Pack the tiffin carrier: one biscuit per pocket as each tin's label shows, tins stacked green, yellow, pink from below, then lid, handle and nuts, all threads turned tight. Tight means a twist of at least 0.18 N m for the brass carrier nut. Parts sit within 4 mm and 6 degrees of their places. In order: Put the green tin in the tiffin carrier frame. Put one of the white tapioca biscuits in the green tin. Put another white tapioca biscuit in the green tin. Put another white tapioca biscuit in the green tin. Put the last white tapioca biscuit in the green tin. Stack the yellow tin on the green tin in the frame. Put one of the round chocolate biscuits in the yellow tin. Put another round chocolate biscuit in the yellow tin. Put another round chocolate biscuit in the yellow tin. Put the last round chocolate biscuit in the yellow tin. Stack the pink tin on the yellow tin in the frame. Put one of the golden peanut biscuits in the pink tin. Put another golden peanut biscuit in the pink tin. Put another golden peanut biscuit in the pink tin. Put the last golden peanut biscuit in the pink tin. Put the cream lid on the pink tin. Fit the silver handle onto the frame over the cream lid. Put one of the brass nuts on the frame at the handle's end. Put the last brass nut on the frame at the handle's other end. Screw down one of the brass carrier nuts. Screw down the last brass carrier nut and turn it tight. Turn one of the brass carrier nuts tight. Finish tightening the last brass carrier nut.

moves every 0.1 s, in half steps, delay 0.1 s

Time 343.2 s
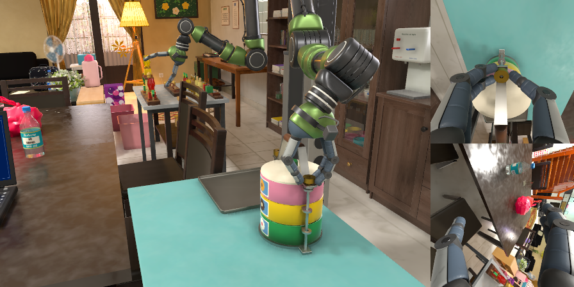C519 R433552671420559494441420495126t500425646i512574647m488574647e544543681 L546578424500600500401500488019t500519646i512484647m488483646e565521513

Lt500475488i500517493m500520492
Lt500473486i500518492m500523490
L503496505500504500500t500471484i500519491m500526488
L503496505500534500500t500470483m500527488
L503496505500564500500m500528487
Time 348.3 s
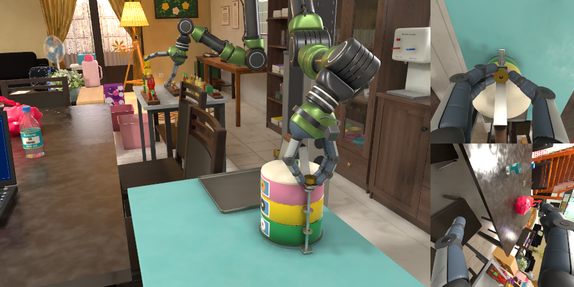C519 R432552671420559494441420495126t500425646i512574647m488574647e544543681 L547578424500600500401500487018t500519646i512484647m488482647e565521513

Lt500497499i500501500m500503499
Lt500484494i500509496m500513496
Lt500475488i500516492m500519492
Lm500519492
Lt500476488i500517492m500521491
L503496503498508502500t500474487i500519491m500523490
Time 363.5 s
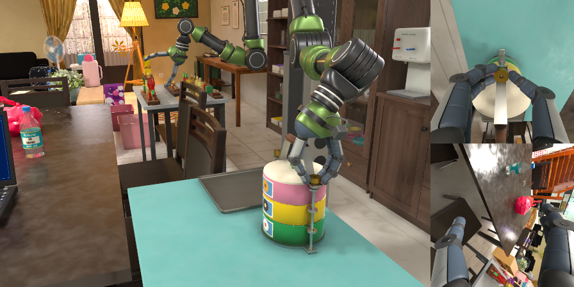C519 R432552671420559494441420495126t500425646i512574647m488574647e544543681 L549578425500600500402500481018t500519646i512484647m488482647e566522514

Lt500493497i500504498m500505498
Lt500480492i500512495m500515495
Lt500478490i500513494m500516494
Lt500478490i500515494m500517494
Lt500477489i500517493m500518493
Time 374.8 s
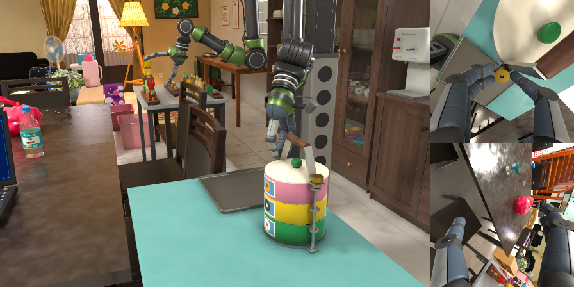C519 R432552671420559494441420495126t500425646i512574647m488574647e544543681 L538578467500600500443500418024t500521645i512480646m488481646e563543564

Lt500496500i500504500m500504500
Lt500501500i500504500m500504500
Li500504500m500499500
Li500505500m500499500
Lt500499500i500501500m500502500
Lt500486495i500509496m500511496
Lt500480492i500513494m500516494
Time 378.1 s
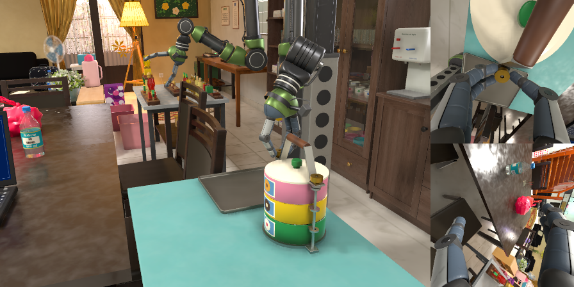C519 R432552671420559494441420495126t500425646i512574647m488574647e544543681 L538578467500600502425501434022t500522645i512483646m488482646e563543561

L500496500496446501500t500506501
Lt500503501m500496500
Lt500500501
Lt500498500
Lm500499500
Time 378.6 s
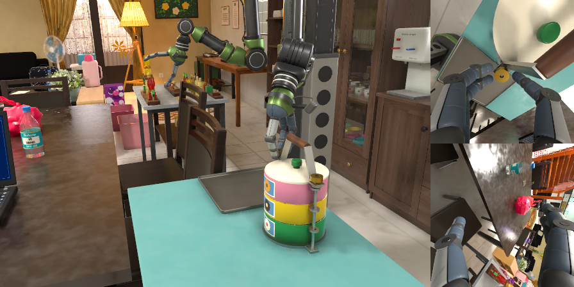C519 R432552671420559494441420495126t500425646i512574647m488574647e544543681 L538578467500600500443500418031t500525645i512476646m488477646e563543564

hold
hold
hold
hold
hold
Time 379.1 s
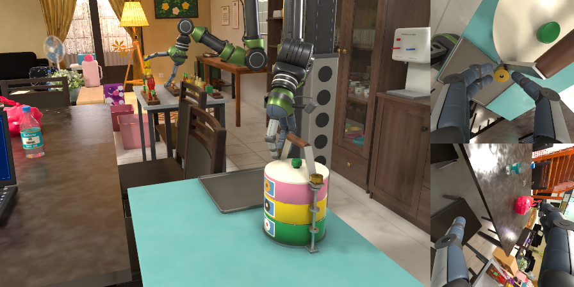C519 R432552671420559494441420495126t500425646i512574647m488574647e544543681 L538578467500600500443500418031t500525645i512476646m488477646e563543564

hold
hold
Lt500496500i500504500m500505500
hold
Lt500496500i500504500
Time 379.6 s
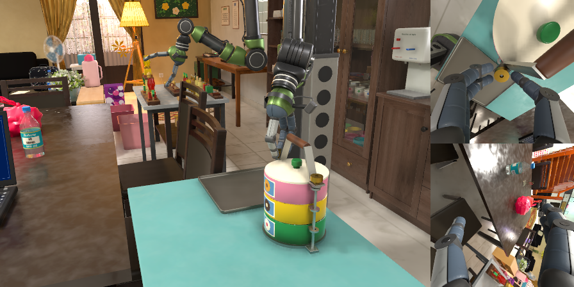C519 R432552671420559494441420495126t500425646i512574647m488574647e544543681 L538578467500600500443500418025t500522645i512479646m488480646e563543564

Lt500496500i500504500m500505500
Lt500496500i500504500m500505500
Lt500501500i500504500m500505500
Lt500501500i500504500m500499500
Lt500498499i500499500m500501499
Lt500485495i500508497m500510496
Lt500476490i500515494m500518493
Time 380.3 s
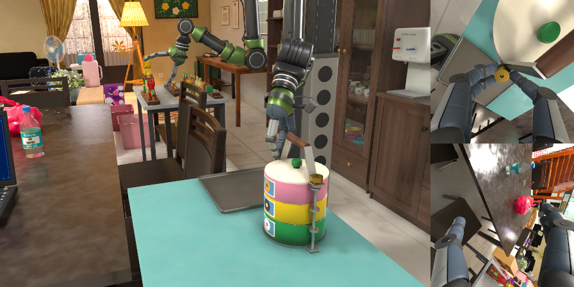C519 R432552671420559494441420495126t500425646i512574647m488574647e544543681 L538578467500600500443500418018t500519645i512484646m488484646e563543564

Lt500479491m500516494
L503498503t500478489i500516493m500519492
L503498503500522500500t500479490
L503498503500560500500
L503498503500576500500t500476488i500518492m500521491
L504498501500562500500t500473486i500521491m500522490
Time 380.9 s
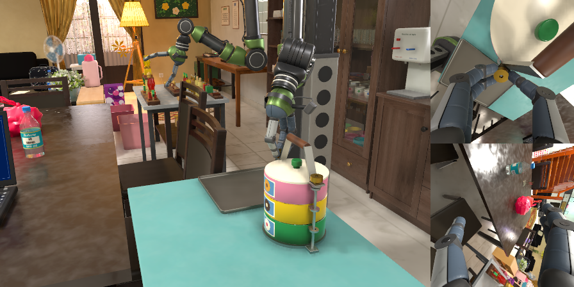C519 R432552671420559494441420495126t500425646i512574647m488574647e544543681 L538578467500600500431500428015t500517644i512484646m488486646e563543562

Lt500470483i500523489m500522489
Lt500471484i500523489
L504496499500506502500
hold
hold
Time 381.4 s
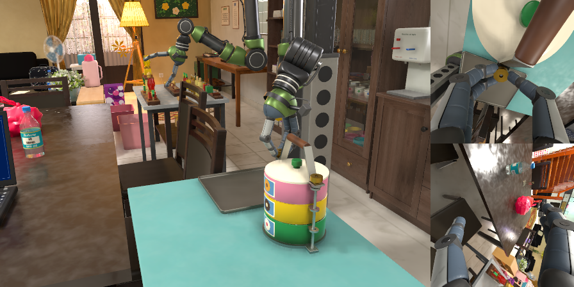C519 R432552671420559494441420495126t500425646i512574647m488574647e544543681 L538578467500600500417500444013t500516644i512485645m488487645e563542560

hold
hold
hold
hold
hold
hold
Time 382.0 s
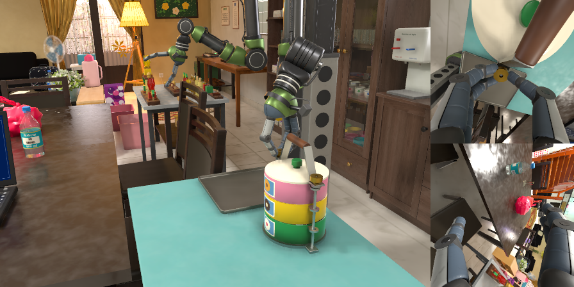C519 R432552671420559494441420495126t500425646i512574647m488574647e544543681 L538578467500600501417500444013t500516644i512485645m488487645e563542560

L502498498498536500500
L502498498498568500500
L502498498498570500500
hold
L502498498500524502500
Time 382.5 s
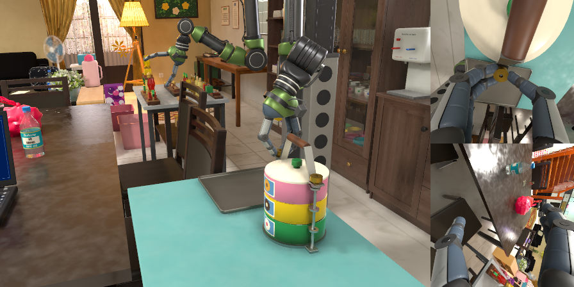C519 R432552671420559494441420495126t500425646i512574647m488574647e544543681 L538578467500600500405501468012t500516644i512485645m488487645e563542556

hold
Lt500473486i500524489m500522490
hold
hold
hold
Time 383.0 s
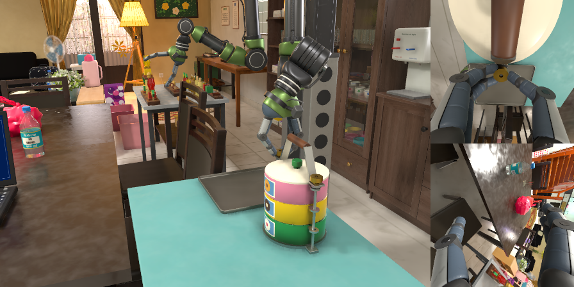C519 R432552671420559494441420495126t500425646i512574647m488574647e544543681 L538578467500600500403500474012t500516644i512485645m488487645e563542555

hold
hold
hold
hold
hold
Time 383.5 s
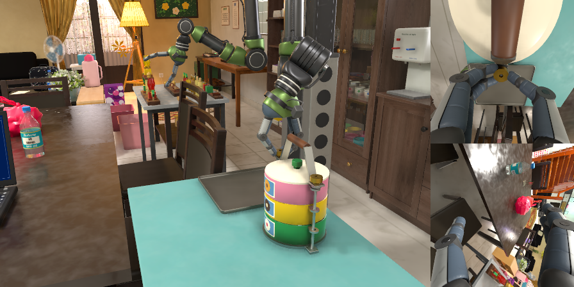C519 R432552671420559494441420495126t500425646i512574647m488574647e544543681 L538578467500600500403500474012t500516644i512485645m488487645e563542555

hold
hold
hold
hold
Li500525488
hold
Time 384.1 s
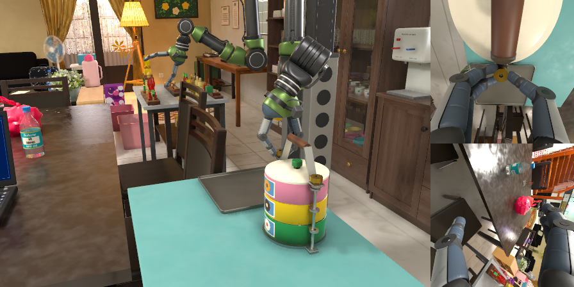C519 R432552671420559494441420495126t500425646i512574647m488574647e544543681 L538578467500600500403500474012t500516644i512485645m488487645e563542555

Lt500476488i500522489m500519491
Lt500479491i500520491m500517493
Lt500481492i500518492m500515494
Lt500479490i500520491m500517493
Lt500475488i500522490m500519492
Lt500473486i500524488m500521490
Lt500472486i500525488m500522490
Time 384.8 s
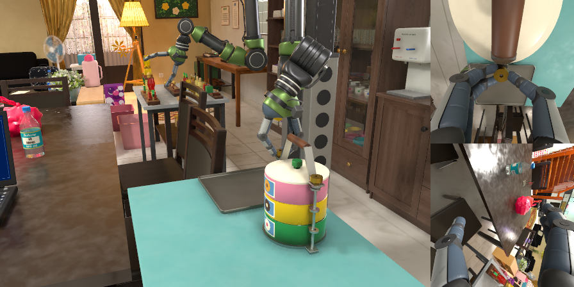C519 R432552671420559494441420495126t500425646i512574647m488574647e544543681 L538578467500600500403500474013t500516644i512485645m488487645e563542555

Lt500476488i500522489m500519491
Lt500481492i500518492m500515494
hold
hold
Lt500482492i500517492m500514494
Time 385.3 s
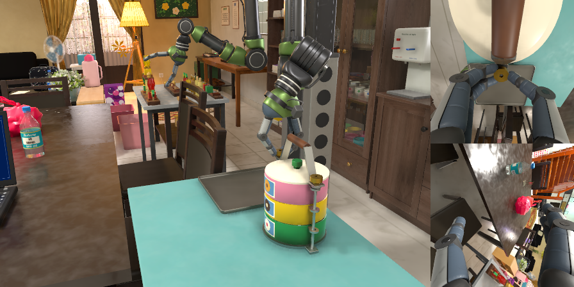C519 R433552671420559494441420495126t500425646i512574647m488574647e544543681 L538578467500600500403500474013t500516644i512485645m488487646e563542555

L502498502t500491497i500508497m500507498
L502496502500494500500t500501500i500500501m500500501
L502496502500460500500t500502500i500499500m500499500
L502498502500424500500t500502500i500498500m500498500
L502498502500392500500t500503500i500497499m500497499
L502498500498384500500t500504500i500495500m500493500
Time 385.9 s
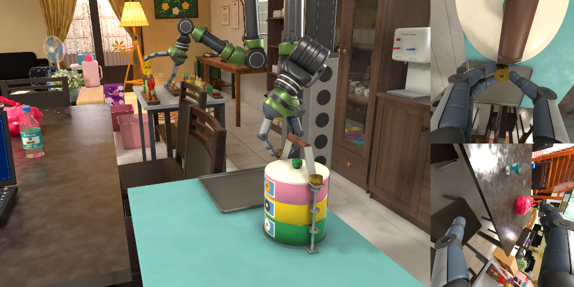C519 R432552671420559494441420495126t500425646i512574647m488574647e544543681 L538578467500600501411501454019t500520645i512482646m488484646e563542559

L502496500498410502500t500505500m500493500
L502496500498446502500t500505501
L502498500498476502500t500502501
hold
Lt500499500
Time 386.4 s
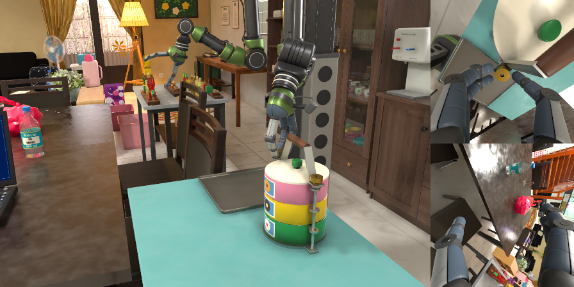C519 R432552671420559494441420495126t500425646i512574647m488574647e544543681 L538578467500600500441500419031t500526645i512478646m488477646e563543563

hold
Li500499501
hold
hold
hold
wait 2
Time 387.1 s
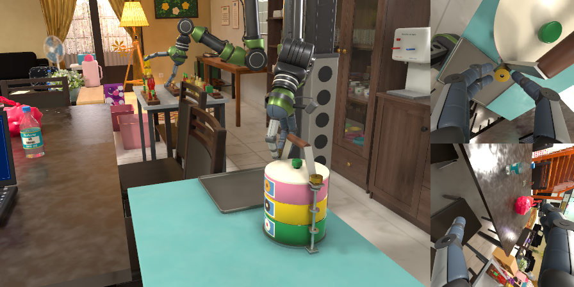C519 R432552671420559494441420495126t500425646i512574647m488574647e544543681 L538578467500600500442500418031t500525645i512476647m488477646e563543564

hold
hold
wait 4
L502498500
L504498499500502500500
hold
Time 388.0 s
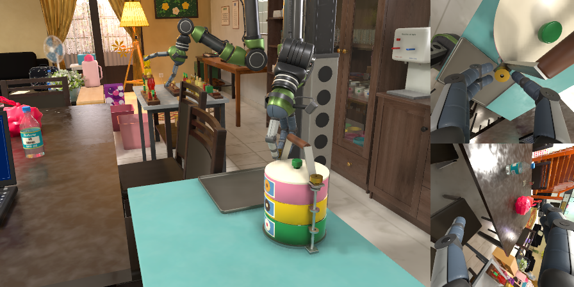C519 R432552671420559494441420495126t500425646i512574647m488574647e544543681 L538578467500600500442500418031t500525645i512476647m488477646e563543564

hold
hold
hold
hold
hold
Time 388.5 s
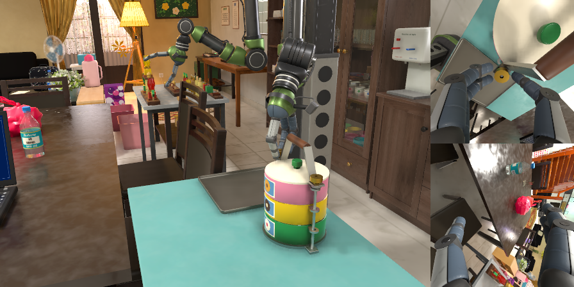C519 R432552671420559494441420495126t500425646i512574647m488574647e544543681 L539578466500600500442500419031t500525645i512476647m488477646e563543563

hold
hold
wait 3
Lt500498500i500503500m500501500
Lt500495500i500506499m500504500
Lt500495500
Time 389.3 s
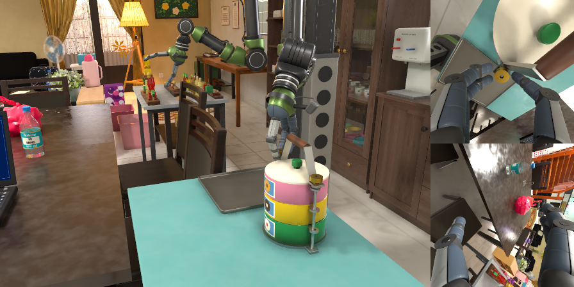C519 R432552671420559494441420495126t500425646i512574647m488574647e544543681 L539578466500600500442500419030t500525645i512477647m488477646e563543563

Lt500495500i500505500m500504500
Lt500495500i500504500m500504500
Lt500495500i500504500m500504500
Lt500501500i500505500m500504500
Li500505500m500499500
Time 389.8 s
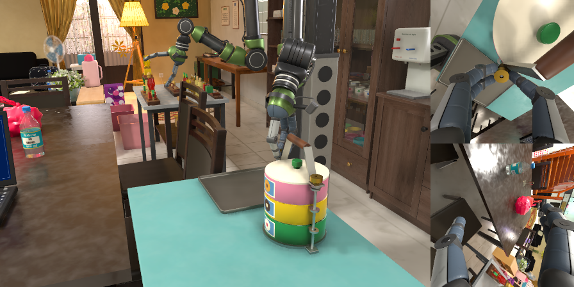C519 R432552671420559494441420495126t500425646i512574647m488574647e544543681 L539578466500600500442500419018t500520646i512486647m488482647e563543563

Lt500489496i500506498m500506498
Lt500476490i500514494m500516494
Lt500470485i500519491m500521491
Lt500474487i500518492m500519492
L502498502500502500500t500472485i500520490m500522491
L503498505500530500500t500470483i500523488m500524489
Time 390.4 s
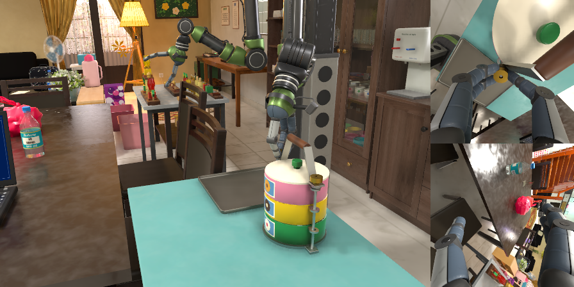C519 R432552671420559494441420495126t500425646i512574647m488574647e544543681 L539578466500600500442500419013t500516645i512487646m488484646e563543563

L503498505500568500500
L501498504500576500500t500469482
L502498502500558502500
hold
hold
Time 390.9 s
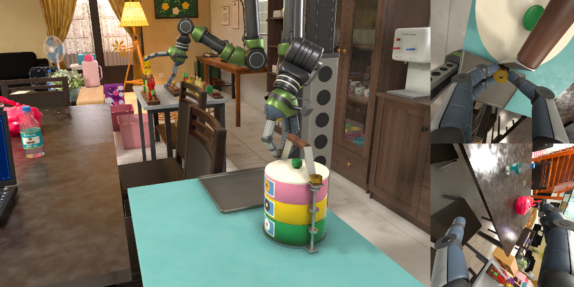C519 R432552671420559494441420495126t500425646i512574647m488574647e544543681 L539578466500600501418500442013t500516644i512487646m488484646e563542560

hold
hold
L502498502498538500500
L502498502498570500500
L502498502498570500500
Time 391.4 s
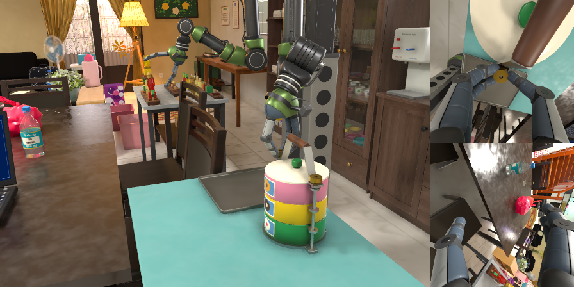C519 R432552671420559494441420495126t500425646i512574647m488574647e544543681 L539578466500600500410500456013t500516644i512487646m488484646e563542558

L502498502500548502500
Lt500470484i500524488
hold
hold
hold
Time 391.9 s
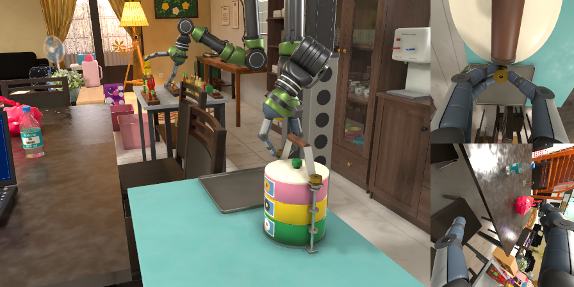C519 R432552671420559494441420495126t500425646i512574647m488574647e544543681 L538578466500600500403500475013t500516644i512486646m488485646e563541555

L504496501t500476488i500520491m500519492
L504496501500496500500t500490496i500508497m500508497
L504496501500462500500t500501500i500499500m500499500
L504496501500424500500t500502500i500498500m500498500
L502498500500392500500t500502500i500496500m500497500
L502498500498384500500t500503500i500496500m500497500
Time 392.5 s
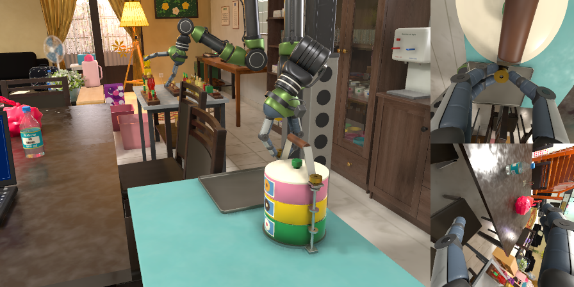C519 R432552671420559494441420495126t500425646i512574647m488574647e544543681 L539578466500600501411501455018t500519645i512484646m488482646e563542558

L500498502498410502500t500505500i500492500m500495500
Lt500505500i500494500
L500498502498476502500t500503500
L502498500
hold
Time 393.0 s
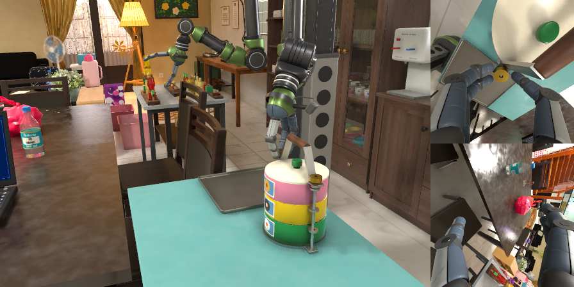C519 R432552671420559494441420495126t500425646i512574647m488574647e544543681 L539578466500600500441500419030t500525645i512477646m488477646e563543563

hold
Lt500496500i500504500m500504500
hold
Lt500496500i500504500m500504500
Lt500496500i500504500m500504500
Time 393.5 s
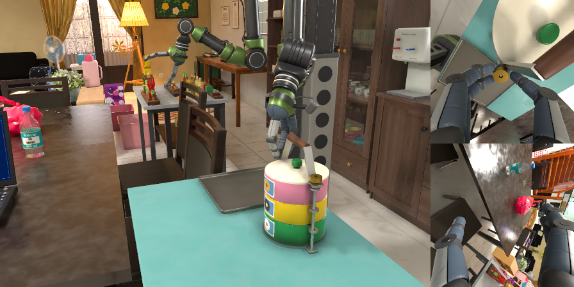C519 R432552671420559494441420495126t500425646i512574647m488574647e544543681 L539578466500600500441500419023t500521645i512480646m488480646e563543563

Lt500496500i500504500m500504500
Lt500496500i500504500m500499500
Lt500498500i500505500m500499500
Lt500499500i500501500m500501500
Lt500488495i500509497m500511497
Lt500478490i500516493m500519493
Lt500481491m500516494
L503498503500502500500t500479490i500517493m500518493
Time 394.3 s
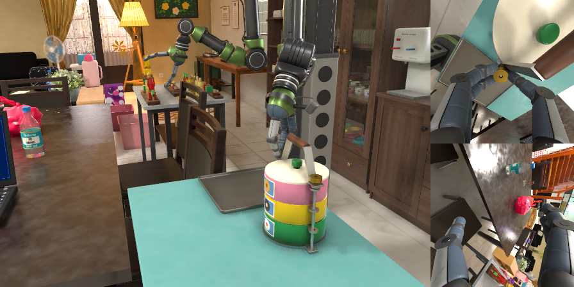C519 R432552671420559494441420495126t500425646i512574647m488574647e544543681 L539578466500600500441500419015t500516645i512485646m488483646e563543563

L503498503500510500500t500476488i500519492m500520492
L503498505500542500500t500474486i500521490m500522490
L503498505500574500500t500471483i500523488m500525488
L503498505500572502500m500524489
L503498503500550502500i500523489
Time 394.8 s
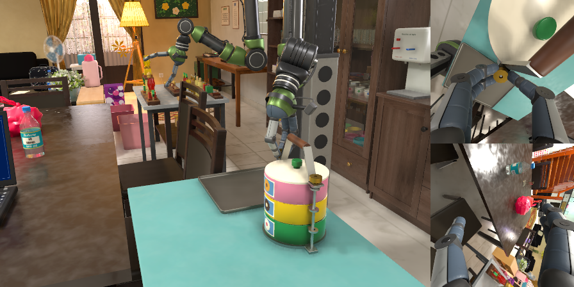C519 R432552671420559494441420495126t500425646i512574647m488574647e544543681 L539578466500600500430501429014t500516644i512486646m488483646e563543562

hold
hold
hold
hold
L502498502500540500500
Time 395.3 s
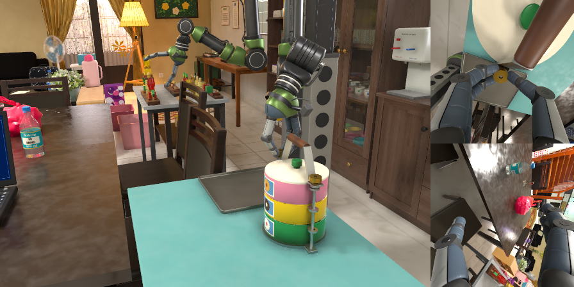C519 R432552671420559494441420495126t500425646i512574647m488574647e544543681 L539578466500600500416500445013t500515644i512486646m488483646e563542559

L502498502498570500500
L502498502498572500500
hold
L503498503500524502500
hold
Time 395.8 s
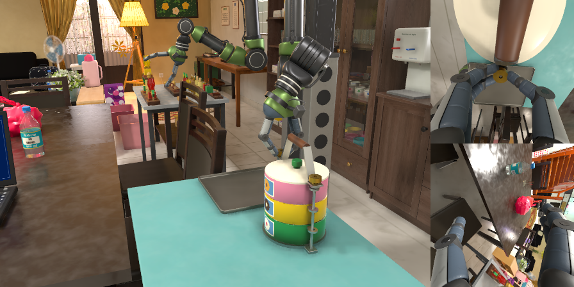C519 R432552671420559494441420495126t500425646i512574647m488574647e544543681 L539578467500600500403500474013t500515644i512486646m488483646e563542555

L502498502
hold
Lt500478489i500518492m500519492
Lt500492497i500506498m500507498
L502496502500494500500t500501500i500499500m500499500
L502496502500462500500t500502500i500498500m500498500
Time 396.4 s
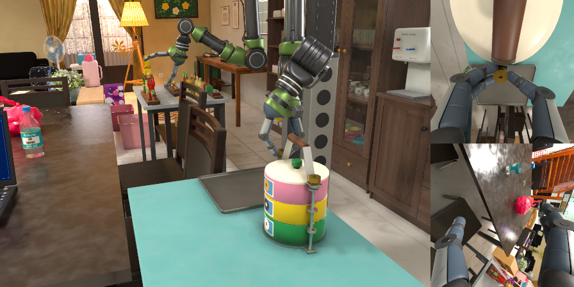C519 R433552671420559494441420495126t500425646i512574647m488574647e544543681 L539578467500600500403500476016t500517644i512484646m488482646e563541555

L502498500500424500500t500503500i500497500m500498500
L502498500500392500500t500503500i500497500m500497500
L502498500500384502500t500505500i500494500m500496500
L502496502498410502500t500504501m500497500
Lt500503501
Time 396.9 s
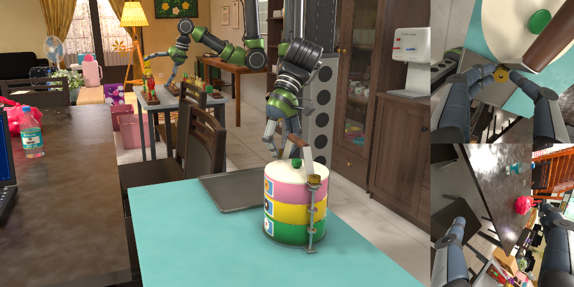C519 R432552671420559494441420495126t500425646i512574647m488574647e544543681 L539578467500600501432501426027t500522645i512478646m488477647e563543562

Lt500502501
L500498500
Lt500501500
L502500500500498500500
hold
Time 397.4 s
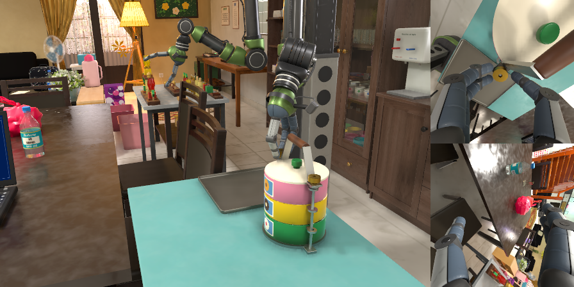C519 R432552671420559494441420495126t500425646i512574647m488574647e544543681 L539578466500600500440500420030t500524645i512477646m488477647e563543563

L502498502
L502498502
hold
L503498503500504500500
L505498503500508500500
L507498504
hold
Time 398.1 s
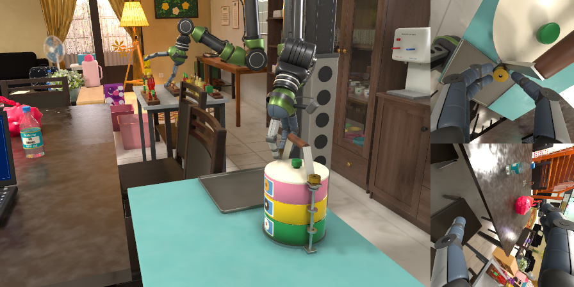C519 R432552671420559494441420495126t500425646i512574647m488574647e544543681 L539578467500600500439500421030t500524645i512477646m488477647e563543563

hold
hold
hold
Lt500495500i500504500m500505500
hold
Lm500505500
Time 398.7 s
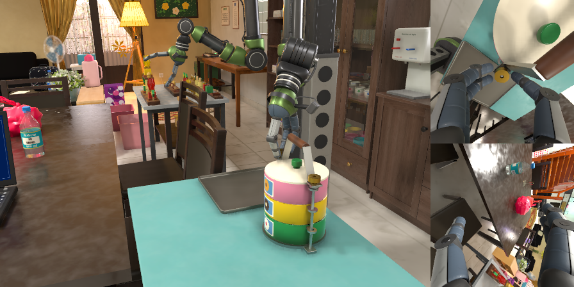C519 R432552671420559494441420495126t500425646i512574647m488574647e544543681 L540578467500600500438500422026t500522645i512478646m488479647e563543563

Lt500495500i500504500m500505500
Lt500501500i500504500m500505500
Lt500501500i500504500m500502500
Li500504501m500500499
Li500504501
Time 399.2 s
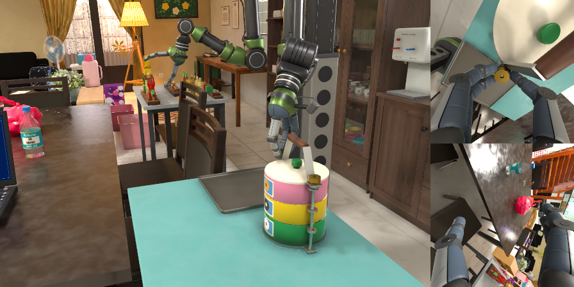C519 R432552671420559494441420495126t500425646i512574647m488574647e544543681 L540578467500600500438500422020t500521646i512485647m488483646e563543563

Li500505500
Lt500495498i500504498m500504499
Lt500486495i500510495m500510497
Lt500484494i500512495m500512496
Lt500482493i500514494m500513495
Lt500480491i500516493m500516494
L501498504500522500500t500479490i500518492m500517493
L501500504500560500500m500518493
L499498504500576500500t500478489i500519491m500519492
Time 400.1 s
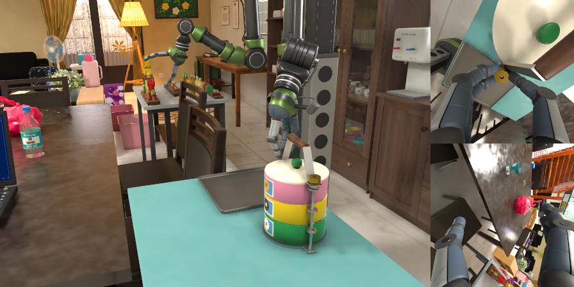C519 R432552671420559494441420495126t500425646i512574647m488574647e544543681 L540578467500600500431500427014t500518644i512488646m488485646e563543562

L499498504500564502500t500475488i500520491m500521491
Lt500472485i500518491m500524489
Lt500471484i500518491m500526488
Li500517492
hold
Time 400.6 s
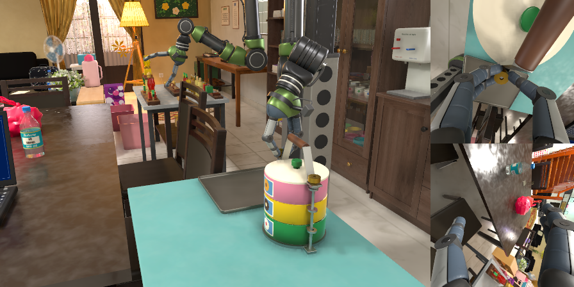C519 R433552671420559494441420495126t500425646i512574647m488574647e544543681 L540578466500600500414500449011t500517644i512492645m488484646e563542559

hold
L500498508500538500500
L500498508500568500500
L500498508500570500500
L501498506500548502500
